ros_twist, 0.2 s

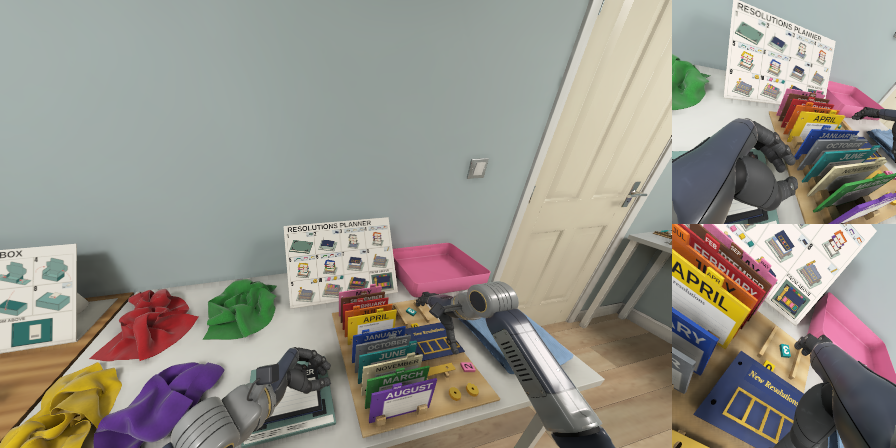R 522 -397 75, 0 0 -100, 100 0 0, 96, tips 15 -36 106, 21 130 107, 4 130 108, -12 131 105, -30 123 86. L 432 -59 118, 0 -83 -56, -100 0 0, 12, tips 15 -33 124, 24 -61 126, 6 -60 125, -10 -40 66, -22 -39 59. Base. Head -12 24. Camera 123 -20 616, 89 -19 -41, -21 -98 0

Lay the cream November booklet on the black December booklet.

right_twist: {linear: {x: 0.000, y: -0.002, z: -0.001}, angular: {x: 0.00, y: 0.00, z: 0.00}}
right_gripper: {position: 0.096}
right_thumb: {thumb_x: 0.000, thumb_y: 0.000, thumb_z: 0.000}
right_index: {index_x: 0.000, index_y: 0.000, index_z: 0.000}
right_middle: {middle_x: 0.000, middle_y: 0.000, middle_z: 0.000}
right_ring: {ring_x: 0.000, ring_y: 0.000, ring_z: 0.000}
right_little: {little_x: 0.000, little_y: 0.000, little_z: 0.000}
left_twist: {linear: {x: 0.002, y: -0.181, z: -0.099}, angular: {x: 0.00, y: 0.00, z: 0.00}}
left_gripper: {position: 0.012}
left_thumb: {thumb_x: 0.000, thumb_y: 0.000, thumb_z: 0.000}
left_index: {index_x: 0.000, index_y: 0.000, index_z: 0.000}
left_middle: {middle_x: 0.000, middle_y: 0.000, middle_z: 0.000}
left_ring: {ring_x: 0.000, ring_y: 0.000, ring_z: 0.000}
left_little: {little_x: 0.000, little_y: 0.000, little_z: 0.000}
cmd_vel: {linear: {x: 0.000, y: 0.000}, angular: {z: 0.00}}
head: {pan: 0.00, tilt: 0.00}
